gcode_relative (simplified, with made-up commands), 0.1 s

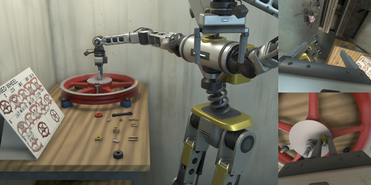R 270 -719 123, 0 0 -100, -50 -87 0, 21. L 340 351 433, 0 0 -100, 89 -46 0, 110. Base. Camera 930 961 616, -46 -83 -32, -87 49 -1

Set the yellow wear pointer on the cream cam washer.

T1 G91 G1 X0.0 Y0.0 Z0.0 A0.0 B0.0 C0.0 S35.8
